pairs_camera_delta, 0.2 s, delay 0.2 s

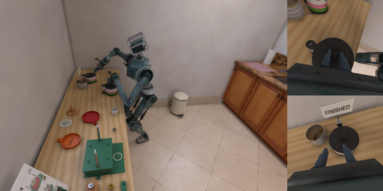R -596 -293 1877, -73 63 26, -18 -55 81, 46. L -362 -135 1715, -34 27 90, 90 -18 40, 25. Base. Camera 1769, 7 -83 -55

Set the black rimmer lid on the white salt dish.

R: position x=+0 y=+0 z=+0 | L: position x=-2 y=+16 z=+10 grip=-25
